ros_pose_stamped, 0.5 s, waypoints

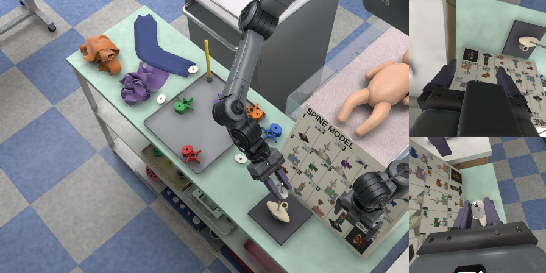R 449 -25 217, 0 71 -70, 100 -1 0, 31. L 388 182 236, 0 0 -100, 0 -100 0, 94. Base. Camera 949 312 1504, -31 -42 -85, -73 68 -7
right_pose: {position: {x: 0.4488, y: -0.0248, z: 0.2167}, orientation: {x: -0.654, y: -0.651, z: -0.273, w: 0.272}}
right_gripper: {position: 0.0315}
left_pose: {position: {x: 0.3876, y: 0.1817, z: 0.2362}, orientation: {x: -1.000, y: 0.000, z: 0.000, w: 0.000}}
left_gripper: {position: 0.0940}
base: {forward: 0.0000, left: 0.0000, turn_left: 0.000}

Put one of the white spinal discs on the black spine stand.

right_pose: {position: {x: 0.4488, y: -0.0248, z: 0.1017}, orientation: {x: -0.657, y: -0.650, z: -0.270, w: 0.269}}
right_gripper: {position: 0.0213}
left_pose: {position: {x: 0.3875, y: 0.1819, z: 0.2360}, orientation: {x: -1.000, y: 0.000, z: 0.001, w: 0.001}}
base: {forward: -0.0006, left: 0.0009, turn_left: 0.000}
